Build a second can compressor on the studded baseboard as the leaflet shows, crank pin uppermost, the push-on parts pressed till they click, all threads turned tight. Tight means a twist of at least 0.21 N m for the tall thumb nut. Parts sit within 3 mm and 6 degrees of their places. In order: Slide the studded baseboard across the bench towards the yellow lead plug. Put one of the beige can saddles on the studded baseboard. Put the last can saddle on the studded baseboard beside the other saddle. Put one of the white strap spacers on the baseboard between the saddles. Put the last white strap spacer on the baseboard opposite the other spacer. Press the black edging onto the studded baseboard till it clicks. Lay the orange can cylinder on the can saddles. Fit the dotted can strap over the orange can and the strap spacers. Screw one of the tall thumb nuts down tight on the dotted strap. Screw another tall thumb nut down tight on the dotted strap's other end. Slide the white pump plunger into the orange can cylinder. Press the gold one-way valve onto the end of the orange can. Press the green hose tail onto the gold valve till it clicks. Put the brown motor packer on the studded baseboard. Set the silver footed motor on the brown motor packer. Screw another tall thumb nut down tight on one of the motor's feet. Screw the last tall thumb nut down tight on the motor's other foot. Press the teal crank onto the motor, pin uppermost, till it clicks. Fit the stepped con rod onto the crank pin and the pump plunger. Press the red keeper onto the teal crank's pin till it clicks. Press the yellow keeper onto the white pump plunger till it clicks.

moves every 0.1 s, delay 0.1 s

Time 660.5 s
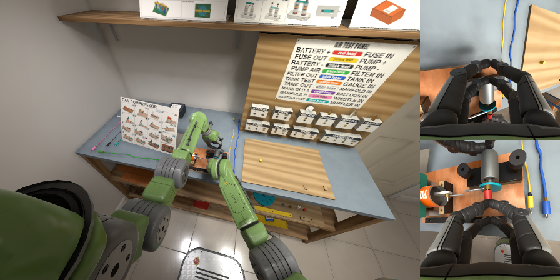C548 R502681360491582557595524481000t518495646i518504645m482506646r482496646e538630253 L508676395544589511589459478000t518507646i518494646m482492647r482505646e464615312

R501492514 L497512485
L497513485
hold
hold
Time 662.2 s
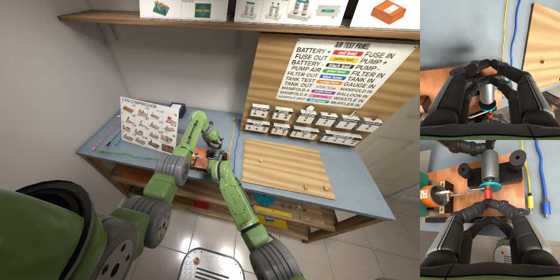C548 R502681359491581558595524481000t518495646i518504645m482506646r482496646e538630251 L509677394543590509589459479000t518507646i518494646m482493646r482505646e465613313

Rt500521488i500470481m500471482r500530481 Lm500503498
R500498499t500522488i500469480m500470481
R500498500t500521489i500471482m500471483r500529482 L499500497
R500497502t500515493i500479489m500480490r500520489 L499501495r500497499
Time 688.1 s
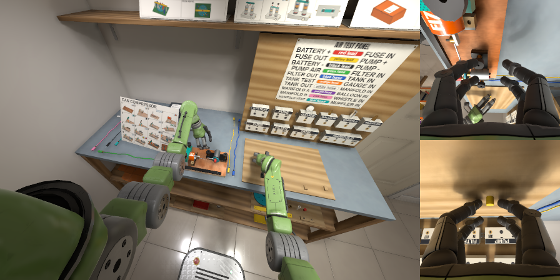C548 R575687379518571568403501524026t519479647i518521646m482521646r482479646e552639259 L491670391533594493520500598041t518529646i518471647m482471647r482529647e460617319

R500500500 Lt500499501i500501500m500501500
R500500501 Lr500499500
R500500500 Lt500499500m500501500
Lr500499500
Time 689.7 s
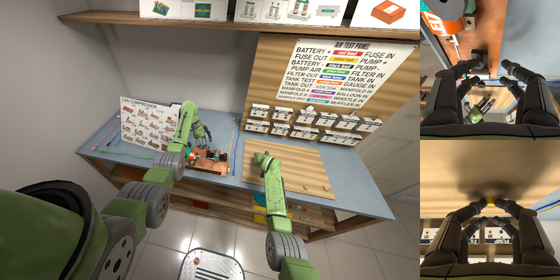C548 R575687379518571568403501524013t519488647i518516647m482511646r482488646e552639259 L491670391533594493520500598039t518527646i518472647m482473647r482527647e460617319

Rm500495500r500504501
Rm500494500r500504501
Rr500505500
Rt500505498i500494498m500495497r500505497
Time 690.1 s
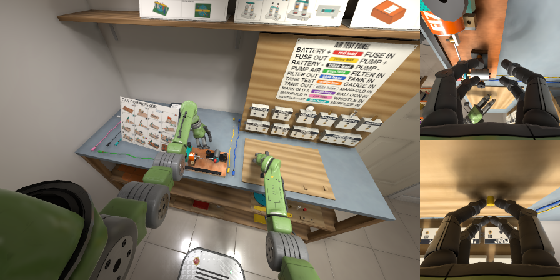C548 R575687379518571568403501524014t519487647i518517647m482506647r482492647e552639259 L491670391533594493520500598039t518527646i518472647m482473647r482527647e460617319

Rt500511496i500486495m500488493r500513493
Rt500501500i500499500m500498499r500502499
Rt500505498i500492497m500490496r500510496
Rt500511495i500483493m500481491r500519491
Rt500516492i500476489m500475486r500525486
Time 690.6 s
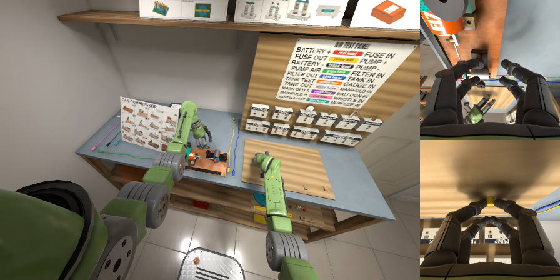C548 R575687379518571568403501524010t519489646i518515646m482505646r482494646e552639259 L491670391533594493520500598039t518527646i518472647m482473647r482527647e460617319

Ri500477489
Rt500516492r500525486
Rm500476486
hold
Rr500496500
hold
Rr500496499
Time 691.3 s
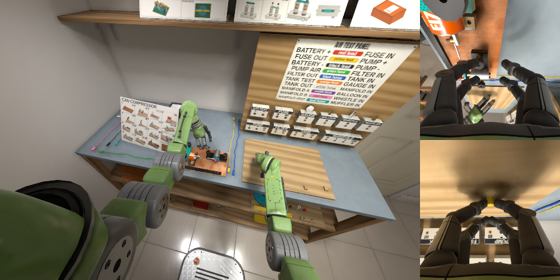C548 R575687379518571568403501524008t519490646i518514646m482499644r482488648e552639259 L491670391533594493520500598039t518527646i518472647m482473647r482527647e460617319

Rr500496499
Rr500496499
Rr500496499
Rr500496498
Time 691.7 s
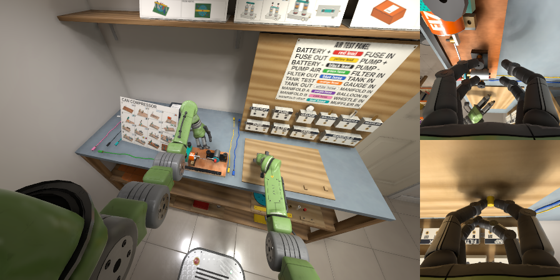C548 R575687379518571568403501524008t519490646i518514646m482484635r482476649e552639259 L491670391533594493520500598039t518527646i518472647m482473647r482527647e460617319

hold
hold
hold
Rm500504500r500497499
Rr500497500
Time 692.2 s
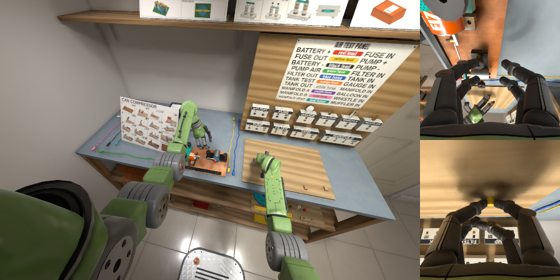C548 R575687379518571568403501524008t519490646i518514646m482481632r482472647e552639259 L491670391533594493520500598039t518527646i518472647m482473647r482527647e460617319

hold
Rm500504500
Rm500504500
Rm500504500
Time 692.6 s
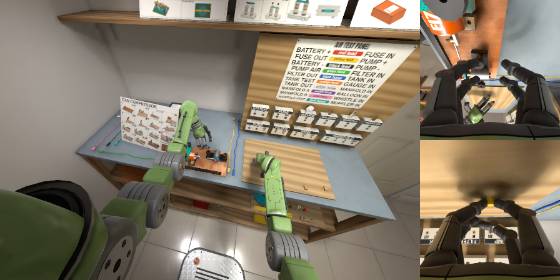C548 R575687379518571568403501524008t519490646i518514646m482486632r482469647e552639259 L491670391533594493520500598039t518527646i518472647m482473647r482527647e460617319

hold
hold
hold
R498483499500497498500
R494467500499492495500
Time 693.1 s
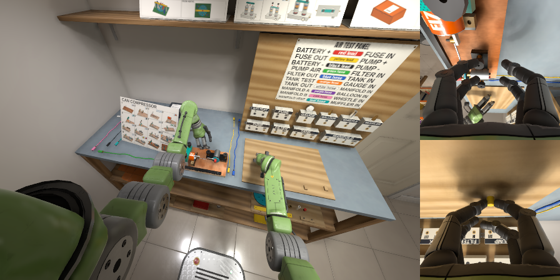C548 R575687379518571568403501524008t519490646i518514646m482489632r482469647e552639259 L491670391533594493520500598039t518527646i518472647m482473647r482527647e460617319

R481457500499484490500
R467458498499477485500
R456465494499473481500
R451473491499471479500e491493490 Le500499502
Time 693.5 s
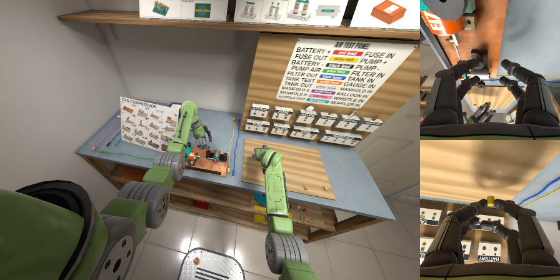C548 R567672379513570571401514504008t519490646i518514646m482489632r482469647e551637258 L491670391533594493520500598039t518527646i518472647m482473647r482527647e460617319

R449481489500470479500
R450486488501470479500
R450491487502470479500
R452493487503471479500
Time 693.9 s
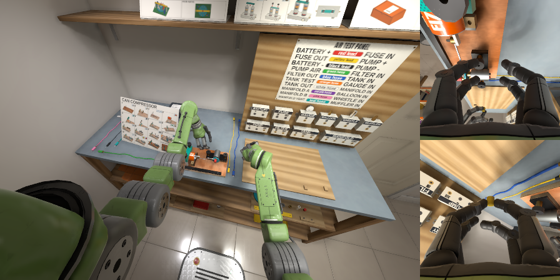C548 R546663375503567574417543464008t519490646i518514646m482489632r482469647e547635252 L491670391533594493520500598039t518527646i518472647m482473647r482527647e460617319

R452495486504472478500
R453497485505472478500
R453499485506472478500
R453501485507472478500
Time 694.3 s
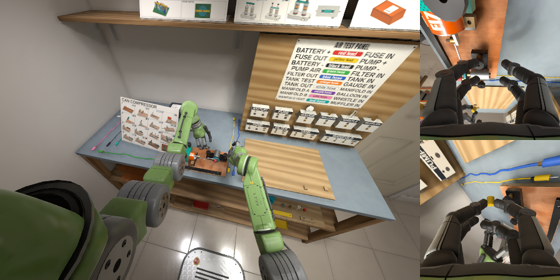C548 R526661369493564577456567440008t519490646i518514646m482489632r482469647e544636247 L491670391533594493520500598039t518527646i518472647m482473647r482527647e460617319

R454502486508473478500
R454504487508474478500
R453507489509474478500
R453510491510474478500
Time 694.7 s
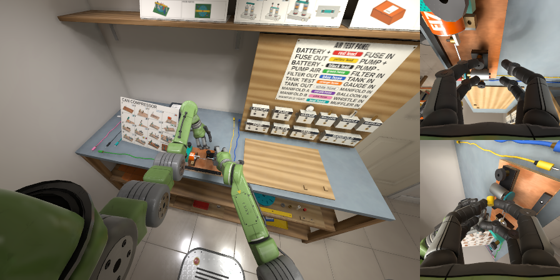C548 R506662364483559579506580441008t519490646i518514646m482489632r482469647e543637243 L491670392533594493520500598039t518527646i518472647m482473647r482527647e460617319

R452514493511474477500
R453520495512475478500
R457530497512476478500
R465537499512479480500
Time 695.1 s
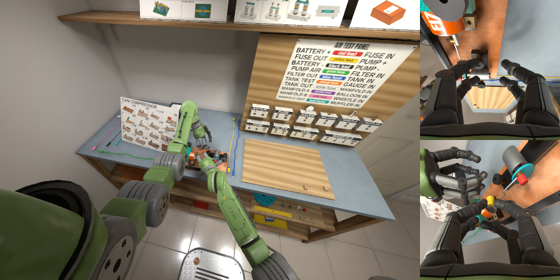C548 R485668361473555579551578464008t519490646i518514646m482489632r482469647e540638244 L491670392533594493520500598039t518527646i518472647m482473647r482527647e460617319

R480534503509485488500
R494527506506491495500
R501517506
R501511503
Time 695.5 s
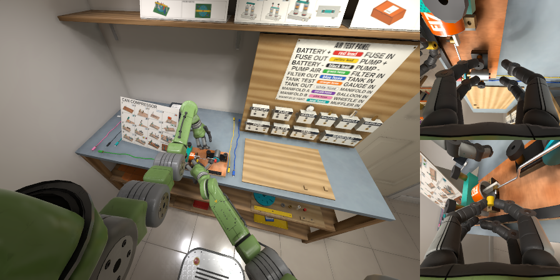C548 R475682363465550579572568488008t519490646i518514646m482489632r482469647e537640247 L491670392533594493520500598039t518527646i518472647m482473647r482527647e461617319

R501504501
hold
hold
hold
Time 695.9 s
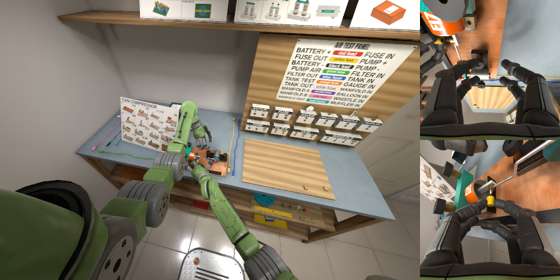C548 R475685364465550579572569489008t519490646i518514646m482489632r482469647e536641248 L491670392533594493520500598039t518527646i518472647m482473647r482527647e460617319

hold
hold
hold
R501499499
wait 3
R501499500
R501500502
R501500502
R501499502
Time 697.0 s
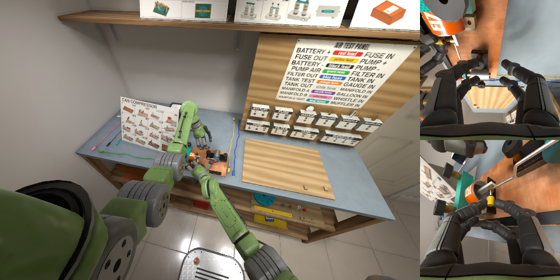C548 R475685364465550579572569489008t519490646i518514646m482489632r482469647e536641249 L491670392533594493520500598039t518527646i518472647m482473647r482527647e460617319

hold
R500499500
R501500500
hold
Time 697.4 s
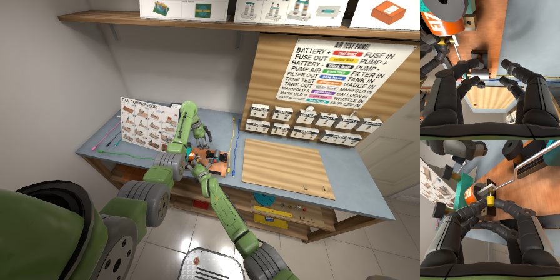C548 R475685365465550579572569489008t519490646i518514646m482489632r482469647e536641250 L491670392533594493520500598039t518527646i518472647m482473647r482527647e460617319

hold
R500499500
hold
hold
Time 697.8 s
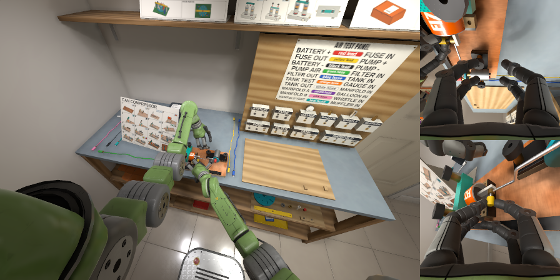C548 R475685366465550579572569489008t519490646i518514646m482489632r482469647e536641250 L491670392533594493520500598039t518527646i518472647m482473647r482527647e460617319

R501499500
hold
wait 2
R501499500
R501499501
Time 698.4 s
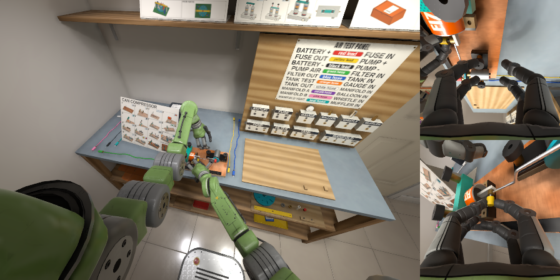C548 R476685366465550579572569489008t519490646i518514646m482489632r482469647e536640250 L491670392533594493520500598039t518527646i518472647m482473647r482527647e460617319

R501499501
R501499501
hold
R500499501
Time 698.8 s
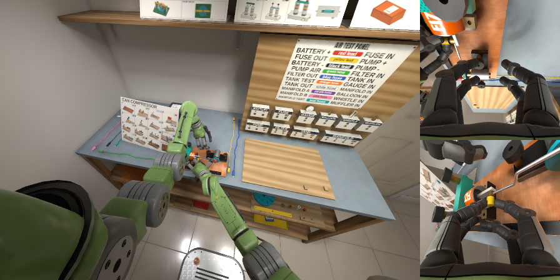C548 R476685367465550579572569489008t519490646i518514646m482489632r482469647e536640251 L491670392533594493520500598039t518527646i518472647m482473647r482527647e460617319

hold
hold
R501500499i500486494
hold
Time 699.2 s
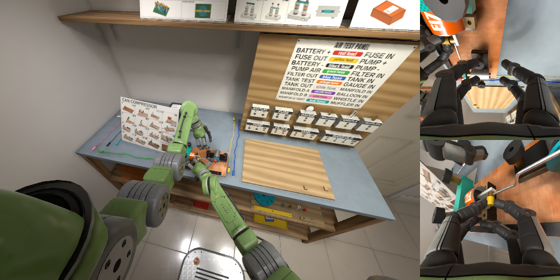C548 R476684368465550579572569489008t519490646i518514646m482489632r482469647e535640251 L491670392533594493520500598039t518527646i518472647m482473647r482527647e460617319

Rt500496500i500505500
Rt500491501i500504499
Rt500491500i500504499
Rt500494500
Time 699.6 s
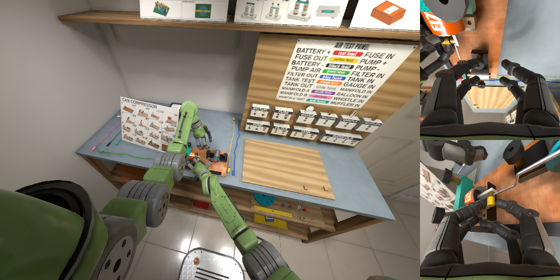C548 R476684368465550579572569489017t519485646i518518645m482488632r482469647e535640251 L491670392533594493520500598039t518527646i518472647m482473647r482527647e460617319

Rt500501500i500501500
Rt500506500i500499500
Rt500508501i500499501
Rt500504500
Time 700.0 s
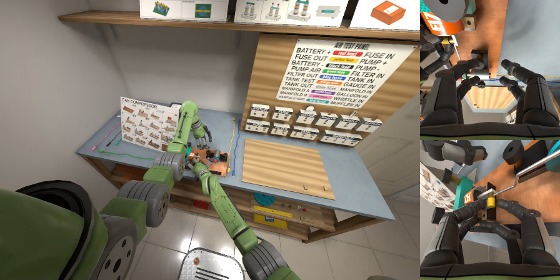C548 R476684368465550579572569488017t519486646i518519645m482488632r482469647e535640251 L491670392533594493520500598039t518527646i518472647m482473647r482527647e460617319

Rt500499500
hold
hold
hold
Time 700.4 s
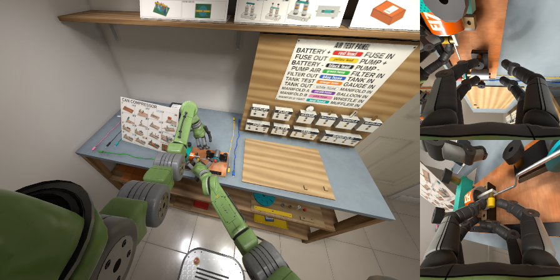C548 R476684368465550579572569488016t519487646i518519646m482488632r482469647e535640251 L491670392533594493520500598039t518527646i518472647m482473647r482527647e460617319

R502498498
R503496497
R505493494
R506490489t500499500
R509488482
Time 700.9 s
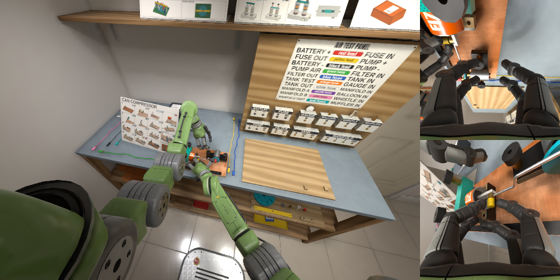C548 R477683366465550579572569489016t519487646i518519646m482489632r482469647e536640250 L491670391533594493520500598039t518527646i518472647m482473647r482527647e460617319

R512486476t500499501 L500498497
R516483471 L498497492
R519481468i500501500 L495497485
R520480469 L492497475500499500500
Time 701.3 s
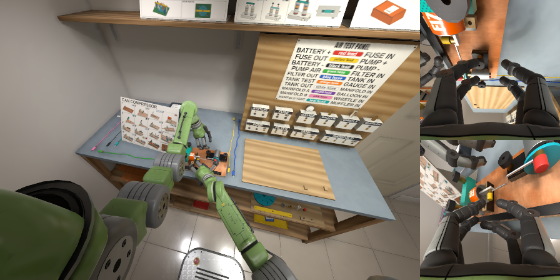C548 R482678357465550579572569489018t519486647i518519646m482489632r482469647e542641240 L491670391533594493520500598039t518527646i518472647m482473647r482527647e460618318

R520482472 L489497468500498500500
R515486479 L487501465
R510491487 L485507468499499500500
R505496494e503496494 L487513478
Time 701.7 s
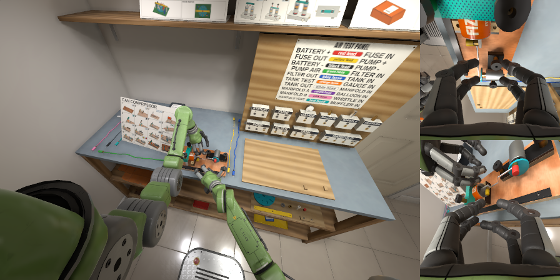C548 R489671346465550579572569489018t519486647i518520646m482489632r482469647e548640229 L486669379533594495517499598039t518527646i518472647m482473647r482527647e457628308

Re501496499 L491515488e496513491
L496511495
hold
hold
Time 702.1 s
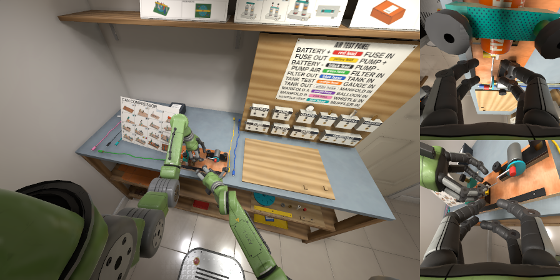C548 R491669345465550579572569489018t519486647i518520646m482489632r482469647e549638227 L482674373533594494517500599039t518527646i518472647m482473647r482527647e456633302

hold
hold
hold
R500500499
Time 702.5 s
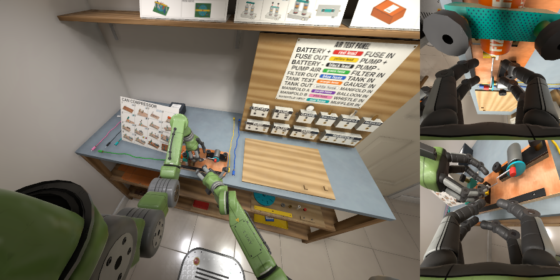C548 R491669345465550579572569489018t519486647i518520646m482489632r482469647e549638227 L482674373533594494517500599039t518527646i518472647m482473647r482527647e455633302

R499500499
hold
hold
hold
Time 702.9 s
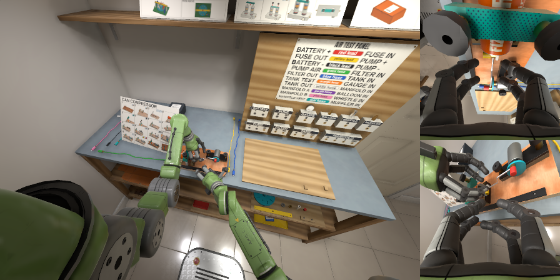C548 R490669345465550579572569489018t519486647i518520646m482489632r482469647e549638227 L482674373533594494517500599039t518527646i518472647m482473647r482527647e455633302

L500504499500500499500
L500510499500501499500
L500512499500501499500
L500510499500501499500
L499507499500501499500
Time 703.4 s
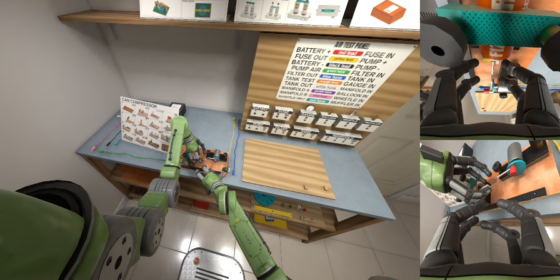C548 R490669345465550579572569489018t519486647i518520646m482489632r482469647e549638227 L482677373534594493518500598039t518527646i518472647m482473647r482527647e455634302

L500505499
L500502499500501500500
hold
L500499499500500500500
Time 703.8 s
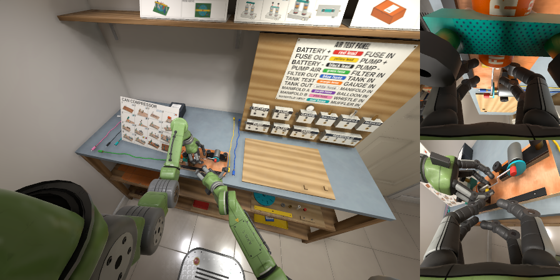C548 R490669345465550579572569489018t519486647i518520646m482489632r482469647e549638227 L482680373535593493520501598039t518527646i518472647m482473647r482527647e455634302

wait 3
L501499499t500496500i500506500m500505500r500495500
hold
L501498499t500496500i500506500m500505500r500495500
Lt500496500i500506500m500505500r500495500
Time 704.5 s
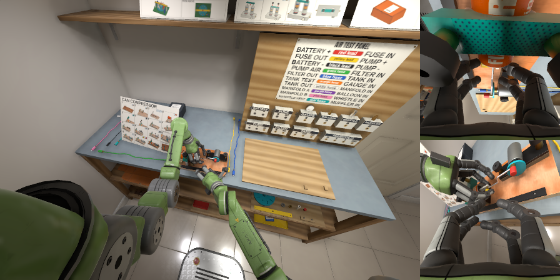C548 R490669345465550579572569489018t519486647i518520646m482489632r482469647e549638227 L482680373535593492520501598032t518524646i518476647m482476647r482524647e455634302

L501499499t500495500i500506499m500505500r500495500
Lt500501500i500501499m500505500r500495500
Lt500501500m500505500r500495500
Lm500505500r500495500
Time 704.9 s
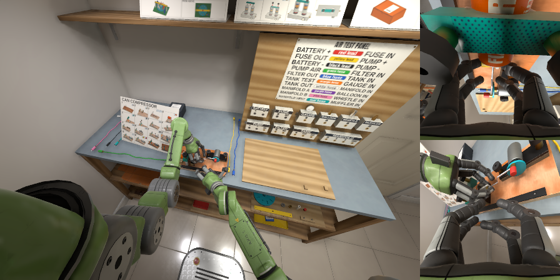C548 R490669345465550579572569489018t519486647i518520646m482489632r482469647e549638227 L482680373535593492520501598028t518523647i518478647m482481647r482518647e455634302

Lm500505500r500495500
Lm500505500r500495500
Lm500505500r500495500
Lm500505500r500495500
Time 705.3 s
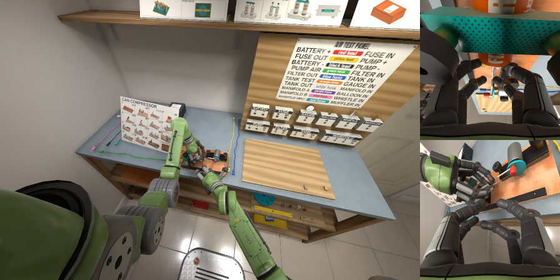C548 R490669345465550579572569489018t519486647i518520646m482489632r482469647e549638227 L482680373535593492520501598030t518524647i518478647m482487647r482513647e455634302

Lm500505500r500495500
Lm500505500r500495500
Lt500497499i500504499m500503498r500497498
Lt500488496i500515495m500513493r500487493
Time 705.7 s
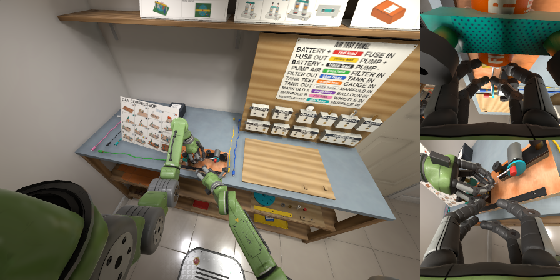C548 R490669345465550579572569489018t519486647i518520646m482489632r482469647e549638227 L482680373535593492520501598030t518524647i518478647m482493647r482507647e455634302

Lt500479492i500529488m500525484r500474484
Lt500472487i500538479m500534476r500466476
L500499499i500538479r500466476
Lt500473487i500538479r500467476
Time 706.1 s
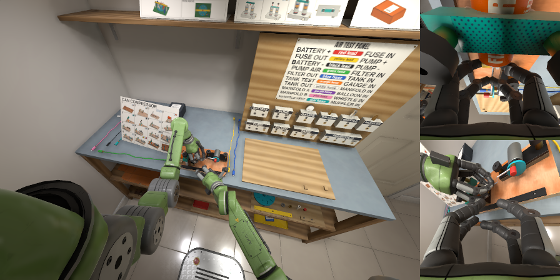C548 R490669345465550579572569489018t519486647i518520646m482489632r482469647e549638227 L482680373535593492520501598024t518521646i518481646m482495645r482505645e455634302

Lm500532476r500468476
Lm500531476r500469476
Lr500470476
Lm500529477
Lr500471478
Lm500528478r500472478
Lm500527479r500473479
Lm500526480r500474479
Lm500525480
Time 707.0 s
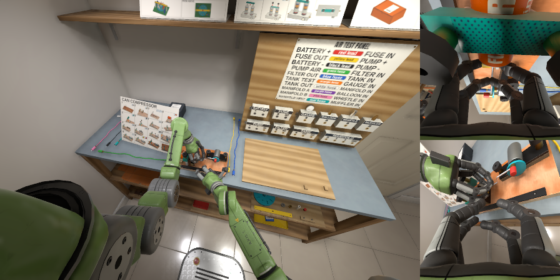C548 R490669345465550579572569489018t519486647i518520646m482489632r482469647e549638227 L482680373535593492520501598023t518520646i518481646m482495642r482505642e455634302

Lm500524481r500475481
Lm500524482
Lr500476482
Lr500476483
hold
hold
hold
hold
hold
hold
hold
hold
hold
hold
Lt500474488
hold
hold
hold
hold
hold
hold
hold
hold
hold
hold
hold
hold
hold
hold
hold
hold
hold
hold
Li500538479
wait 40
Li500538478
hold
hold
hold
hold
hold
hold
hold
hold
hold
hold
hold
hold
hold
hold
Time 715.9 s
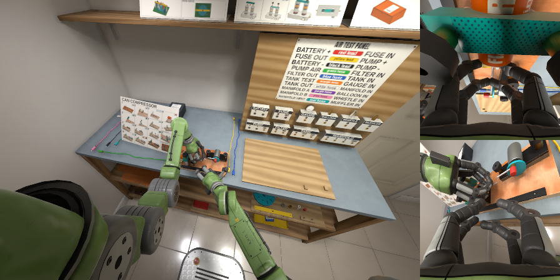C548 R490669345465550579572569489018t519486647i518520646m482489632r482469647e549638227 L482680373535593492520501598023t518520646i518481646m482495640r482505640e455634302

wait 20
L500499499499500500500
L500498499498500501500
L500498499497500501500
L501498499497500501500
hold
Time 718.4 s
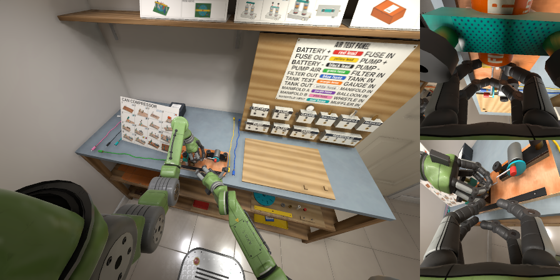C548 R490669345465550579572569489018t519486647i518520646m482489632r482469647e549638227 L482680373534593490520503598023t518520646i518481646m482495640r482505640e455633303

hold
hold
L500499499
hold
hold
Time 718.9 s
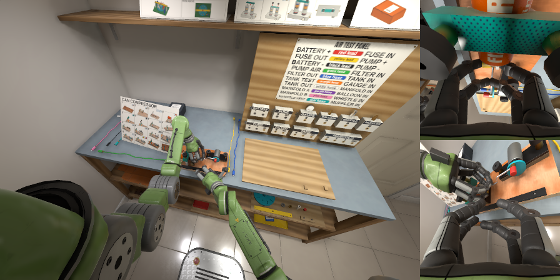C548 R490669345465550579572569489018t519486647i518520646m482489632r482469647e549638227 L482680373534593488519505598023t518520646i518481646m482495640r482505640e455632304

Lt500479491i500532484m500518487r500482487
Lt500492497i500513495m500503496r500497496
Lt500501500i500500501m500492500r500508500
Lt500501500i500499500m500491501r500509501
Lt500501500i500498500
Lt500501500i500498499m500496501r500504501
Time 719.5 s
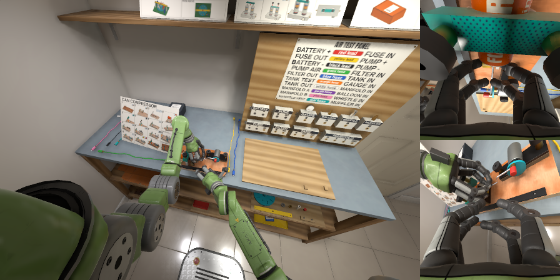C548 R490669345465550579572569489018t519486647i518520646m482489632r482469647e549638227 L482680373534593488519505598027t518523646i518479647m482489640r482510640e455632304

Lt500505500i500496500m500494502r500505502
Lt500506500i500494500m500488504r500512504
Lt500504500i500496500m500488504r500513504
Lt500500501m500490504r500510504
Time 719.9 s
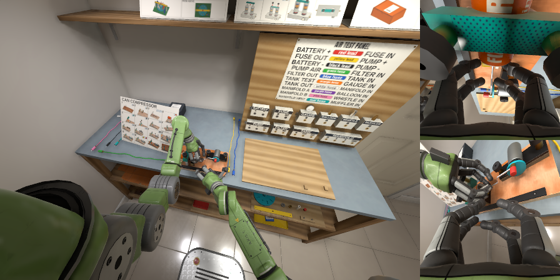C548 R490669345465550579572569489018t519486647i518520646m482489632r482469647e549638227 L482680373534593488519505598036t518527646i518475646m482481642r482518643e455632304

Lt500499500i500499500r500506502
Lt500499500
hold
hold
Rt500492500i500502501m500533515r500509500 L500495499
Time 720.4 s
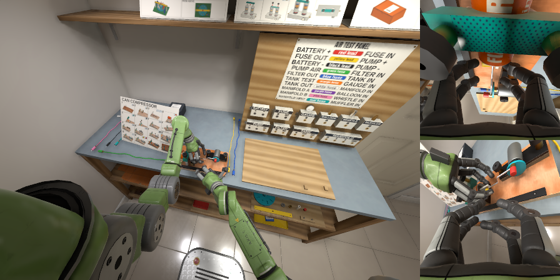C548 R490669345465550579572569489018t519486647i518520646m482489632r482469647e549638227 L482680373534593488519505598038t518527646i518473646m482472646r482528646e455632304

Rt500487500i500508501m500539515r500503500 L501490499
Rt500487500i500509500m500534510r500500499 L502482498r500499500
Rr500497500 L503475498m500501500
Rr500498500 L506468501
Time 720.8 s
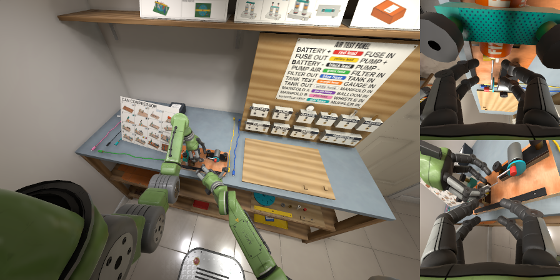C548 R490669345465550579572569489039t519473647i518527647m482525647r482472646e549638227 L483674373534593489519505598038t518527646i518473646m482472646r482528646e456631304

L509466505
L513468511
R501500499 L516472516
L516479518
